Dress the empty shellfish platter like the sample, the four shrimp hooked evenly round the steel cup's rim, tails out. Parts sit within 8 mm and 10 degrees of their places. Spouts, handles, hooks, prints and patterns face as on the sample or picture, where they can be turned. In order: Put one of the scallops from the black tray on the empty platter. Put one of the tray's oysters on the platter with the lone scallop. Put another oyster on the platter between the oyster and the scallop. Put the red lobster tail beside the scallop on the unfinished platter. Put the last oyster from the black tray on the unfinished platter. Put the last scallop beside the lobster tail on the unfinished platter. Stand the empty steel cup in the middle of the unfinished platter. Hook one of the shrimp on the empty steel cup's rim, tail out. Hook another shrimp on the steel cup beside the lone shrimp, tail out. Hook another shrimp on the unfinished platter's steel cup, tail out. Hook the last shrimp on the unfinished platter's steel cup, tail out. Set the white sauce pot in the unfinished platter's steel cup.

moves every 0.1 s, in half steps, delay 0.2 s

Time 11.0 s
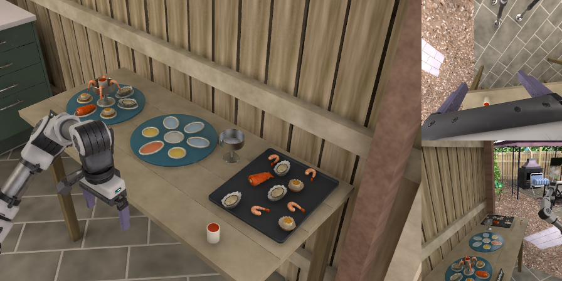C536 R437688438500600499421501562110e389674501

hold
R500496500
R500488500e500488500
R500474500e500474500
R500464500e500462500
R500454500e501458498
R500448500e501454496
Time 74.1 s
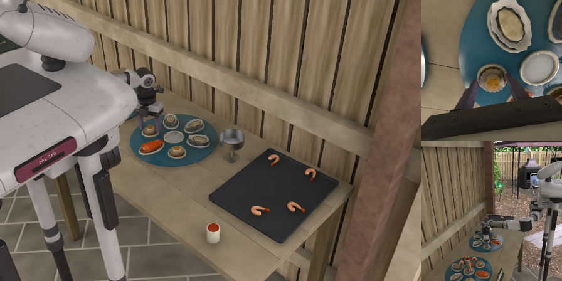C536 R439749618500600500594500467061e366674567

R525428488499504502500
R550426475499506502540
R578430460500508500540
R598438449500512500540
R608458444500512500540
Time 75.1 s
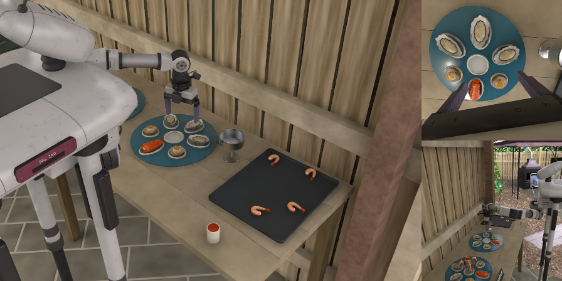C536 R477724599500600500588500452108e387659576

R609504442500512500500
R609504442500512500500
R602504447501512498500
R590504454499512497500
R561504468
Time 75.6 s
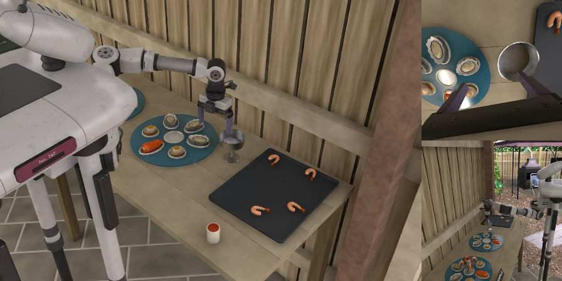C536 R507725583499600500582501443108e415659582

R533502483500504500500
R510500495
hold
hold
hold
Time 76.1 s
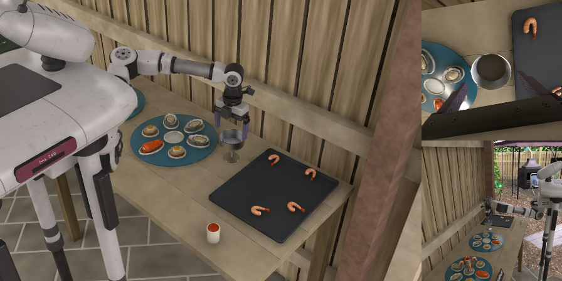C536 R519726577499600500579501438108e429660582

R503510502
R506522506
R506530509499500497500
R506532509e503526507
R504530505
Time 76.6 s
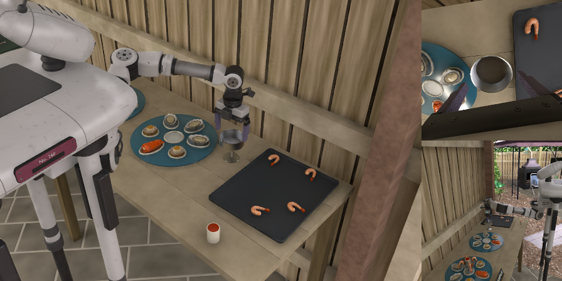C536 R520729578499600500579500438108e429661583

R502528501500500500497
R501522498
R501514498
R500506500
R500502500500500500497
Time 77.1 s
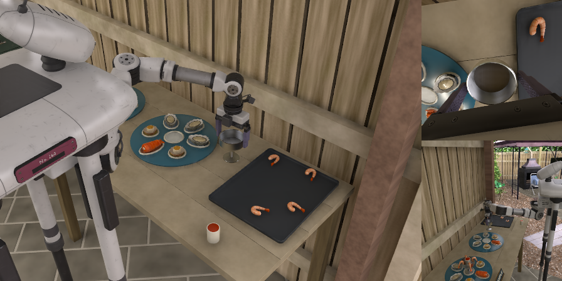C536 R520736579500600500579499439105e430666584

hold
R500500500500500500497
hold
R500500500500500500497
hold
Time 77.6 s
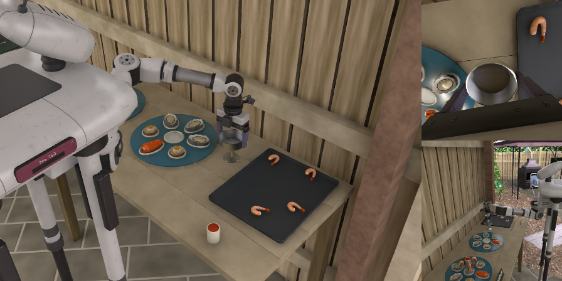C536 R520737579500600500579499439099e430667584

R500500500500500500497
hold
R500498500
R500492500
R500480500
R499458502
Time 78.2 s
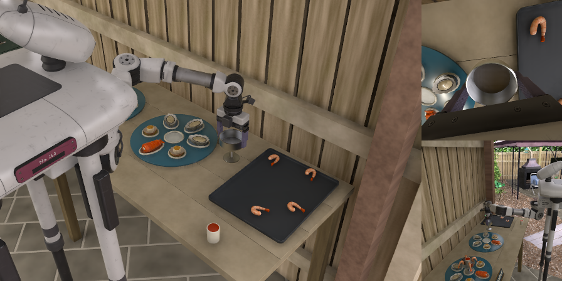C536 R520737579500600499579499439095e430667584

R495440504
R474434514500502500500
R449440527500506500500
R419462543500508500500
R399484556499510502500
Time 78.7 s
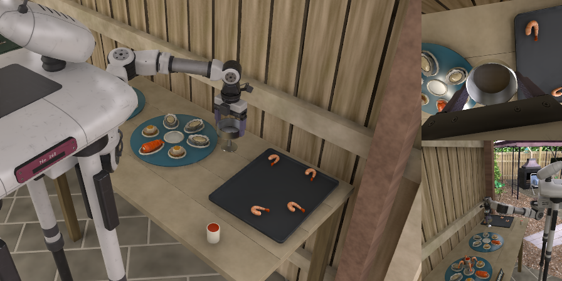C536 R517723581501600500578499438095e427661583

R389496561499512502500
R389498561499512502500
R389502561499512502500
R389506561499512502500
R395514558501512503500
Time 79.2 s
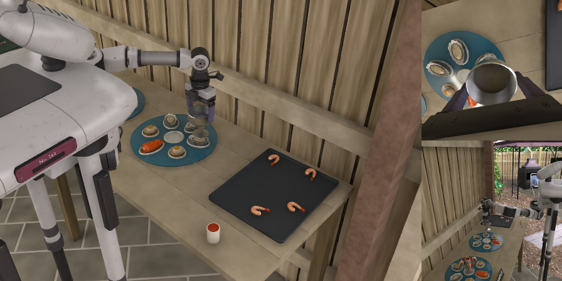C536 R488720596500600499571500430095e402659581

R408522550501510503500
R438528533500506500500
R467526517500504500500
R488516507
R497508501
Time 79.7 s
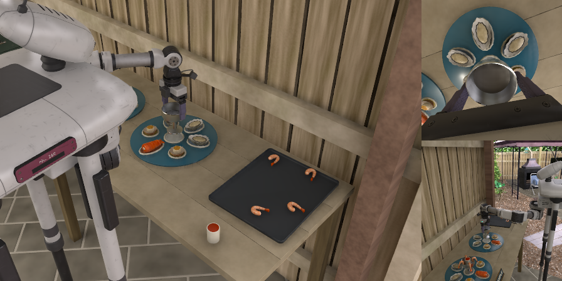C536 R465725609499600499565500424095e382664575

hold
R500500500
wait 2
R501506498
R501514498
R502520497
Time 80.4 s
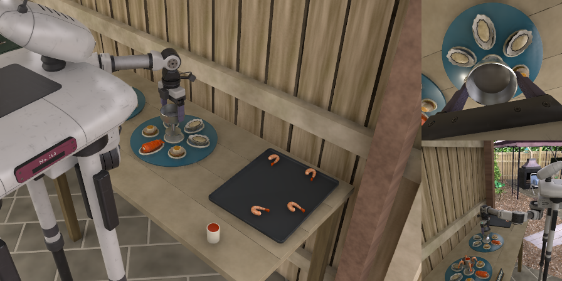C536 R464727609499600499564501423095e381665575

R502520497499500497500
R501518498
R500516500
R500514500e502512504
R500510500500500500509e501512503
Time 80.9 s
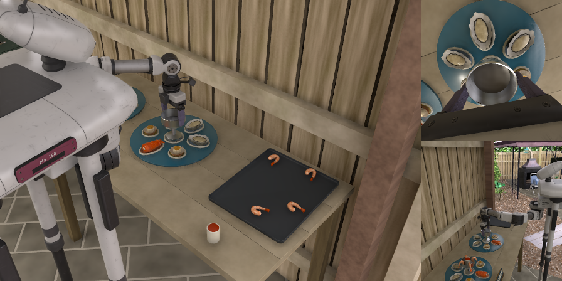C536 R464733609500600499564500423095e380668575

R500504500
hold
hold
hold
hold
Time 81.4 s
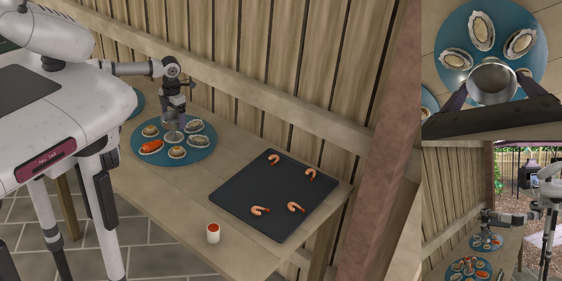C536 R465734609500600499564500423104e380669576

R500492500
R500482500
R500462500
R505444496500502500500
R516444479505508496500
R532458459508514491460
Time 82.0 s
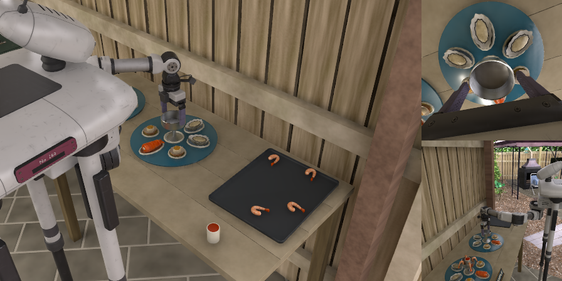C536 R465728609500600499564500423104e380667575

R550478435510522485460
R566492417510528480460
R572498408511530476500
R572500404511532476460
R573500402509532475463
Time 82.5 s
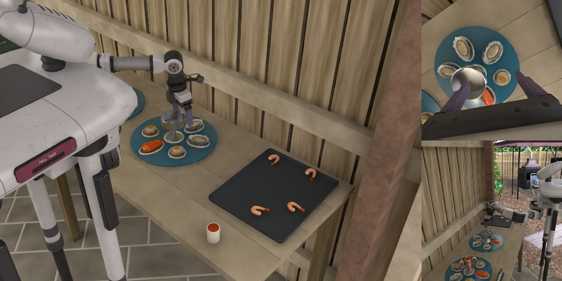C536 R477721593513599507549500413093e380663574

R573498402508532474500
R572498401506532473500
R572498401506532473500e534534522
R572496401503532473500
R571498398500532474500
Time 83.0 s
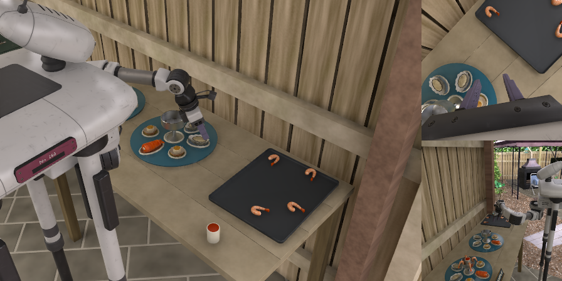C536 R497720566538592508520500402048e384668577

R569508397499534473500
R569520397499534473500
R568538396497532472500
R566554395494532472500
R566562395493532474500
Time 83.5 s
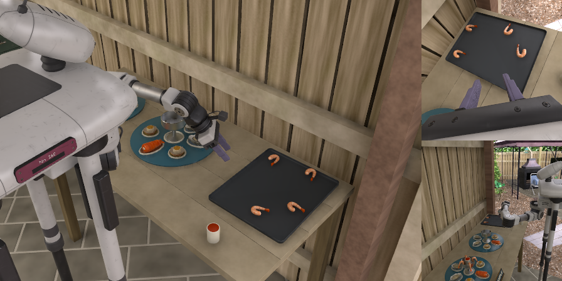C536 R517723538560579494489500401048e399678584

R565564397491532473500
R559562402490530475500
R551554414493526478500e558584485
R534538444494516487500e540554486
R517522470497508493500e520528491
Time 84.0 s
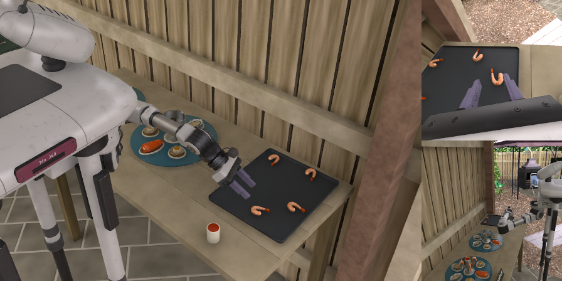C536 R534739511572562469461499408048e419703585

R507510490
hold
R501500503500500500500
hold
R502502501
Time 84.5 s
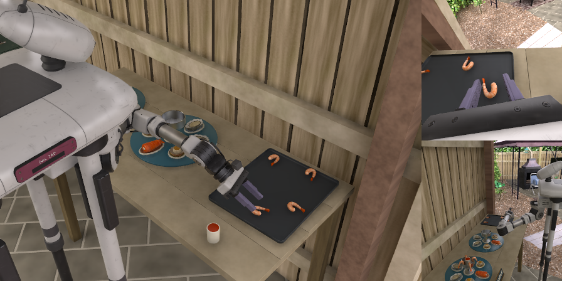C536 R538743504573558464456500410048e425711583

R504510505
R507518507498500499500
R511524512
R512528510
R507528507500498500500
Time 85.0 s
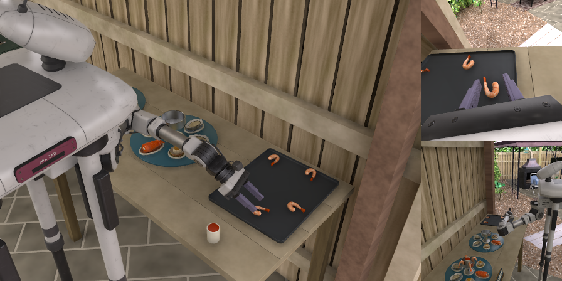C536 R539746506573557463456500410048e425712583

R503522502500498500497
R500518500
R500512500
R500506500
R500502500500500500497
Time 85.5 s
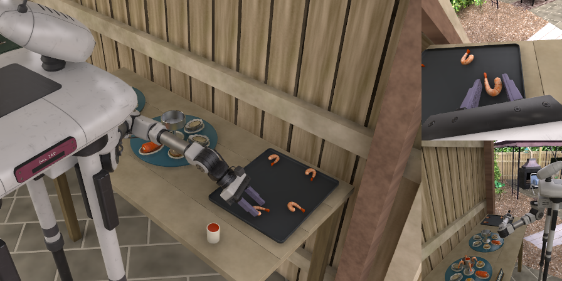C536 R541752507574557464456500410045e424716582

hold
R499500502500500500497
hold
R500500500500500500497
hold
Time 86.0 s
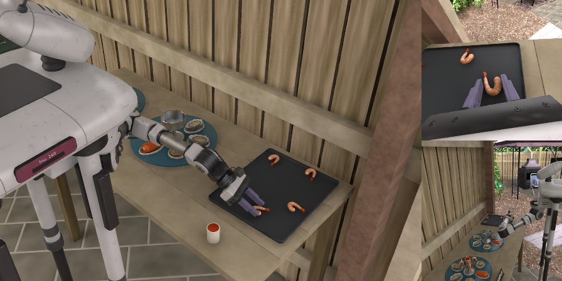C536 R540753507574557464456500410039e424717582

hold
R500492500
R500482500
R499460502e505468510
R497440505502500501500e506448516
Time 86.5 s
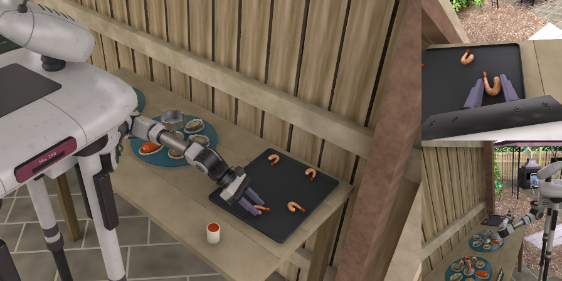C536 R540751507574557464456500410037e424716582

R486432522505498508500
R475430546509496515500
R460430572514494523500
R448432590517492533500
R441432598518492535500
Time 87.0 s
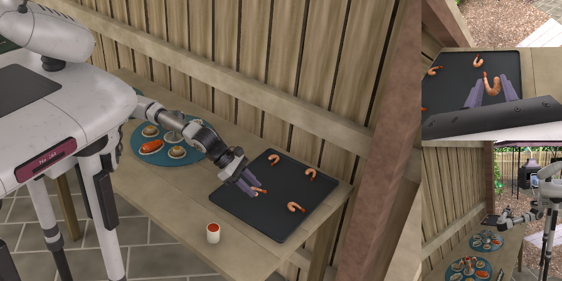C536 R536735514570565468458501409037e423699586

R440434599518492535500
R437446600519492536500
R436460602518492538500
R438480603516490537500
R438496603516490537500
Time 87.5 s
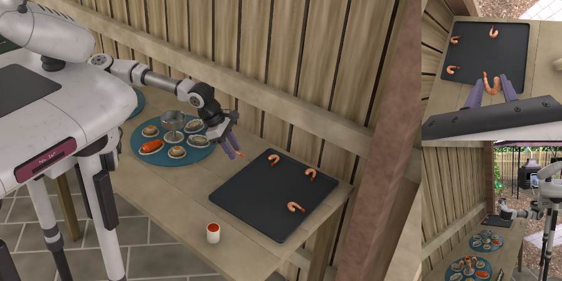C536 R519718540546588486465503407037e410667584

R436504602515490539500
R435504603515490539500e496488495
R435504603515490539500e501506503
R435504603515490539500e504498501
R433504602514490540500e509504504
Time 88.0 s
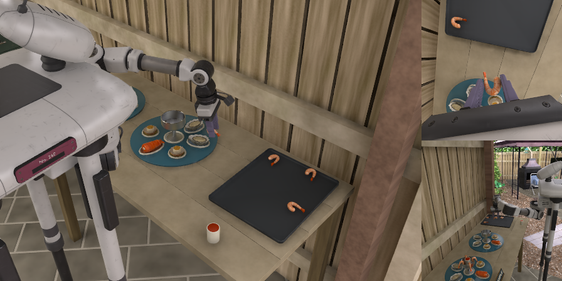C536 R502716567514599501472505404037e404657580

R434502601514488540500e512502503
R434502601514488540500e517490499
R433502602514488540500
R432502601513488539500
R433506599513490539500e529480495
